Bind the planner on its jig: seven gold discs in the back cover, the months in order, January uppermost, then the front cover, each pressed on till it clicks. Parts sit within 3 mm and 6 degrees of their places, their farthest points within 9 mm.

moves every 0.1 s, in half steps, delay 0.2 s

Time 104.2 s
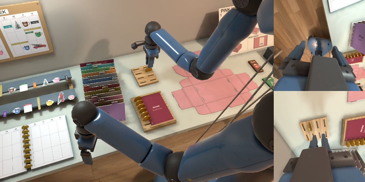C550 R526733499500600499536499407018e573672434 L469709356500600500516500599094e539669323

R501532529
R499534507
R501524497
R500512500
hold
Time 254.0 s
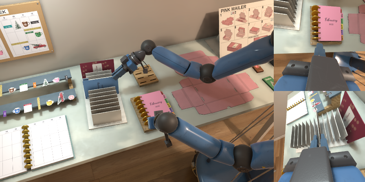C550 R478730468427561468476521595013e595712462 L529733405490582556598500518000e608712353

R500498500498500500487
hold
hold
hold
hold
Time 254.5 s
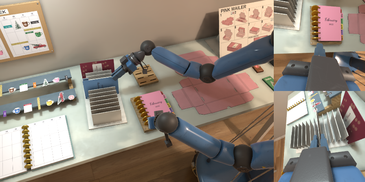C550 R478730468427560468476521595013e595712462 L530733405490582556598500518000e608712353

hold
hold
hold
R505484503
R510466508
R515446514
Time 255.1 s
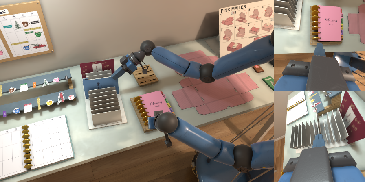C550 R478729468427560468476521595001e595712462 L529733405490582556598500518000e608712353

R519434517
R522428521
R522428521
R522426521
R522426521
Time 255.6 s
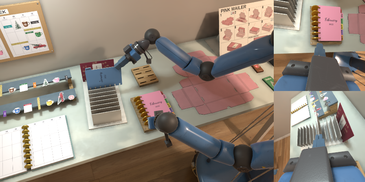C550 R484712473427560468476521595001e594710466 L530733405490582556598500518000e608712353

R522426521
R522428519500502500500
R524440512496508503500
R531454503491514506500
R535470494485520509500
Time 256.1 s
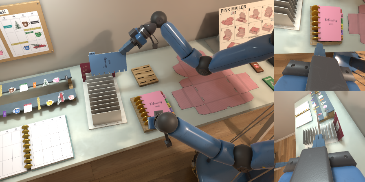C550 R490693478426560470479522595001e592706470 L529733405490582556598500518000e608712353

R540480485481524509500
R545490478480526512500
R548500471480528512500
R551512467480530512500
R555518464480530512500
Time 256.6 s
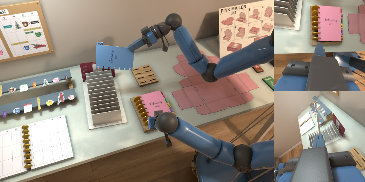C550 R501688473415548479498537593001e604717464 L530733405490582556598500518000e608712353

R556524460480530512500
R557528455480530512500
R559534455480530512500
R561538453480528512500
R562542450479528510500
